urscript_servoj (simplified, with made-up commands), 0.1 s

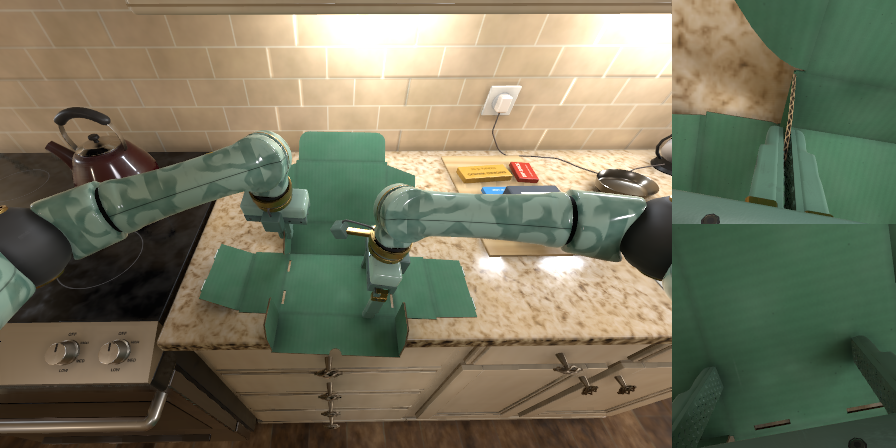R joints 82 28 -97 100 102 -82 9, 437 -63 16, 1 17 -98, 100 -4 0, 100. L joints 76 26 -78 92 96 -105 92, 531 104 75, 23 -2 -97, -9 -100 0, 4. Torso joints 386. Base. Head 0 46. Camera 130 0 511, 70 0 -72, 0 -100 0
right: servoj([1.4232, 0.4873, -1.6936, 1.7424, 1.7797, -1.4337, 0.1578])
right: rq_move(23)
left: servoj([1.3331, 0.4545, -1.3609, 1.6010, 1.6712, -1.8401, 1.5981])
left: rq_move(247)
set_torso([0.386])
set_base([0.000, 0.000, 0.0000])
set_head([0.0007, 0.7987])

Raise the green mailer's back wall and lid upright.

right: servoj([1.4063, 0.4876, -1.6997, 1.7361, 1.7421, -1.4149, 0.1734])
left: servoj([1.3237, 0.4858, -1.3810, 1.6860, 1.6921, -1.8538, 1.6505])
left: rq_move(248)
set_base([0.000, 0.000, -0.0004])
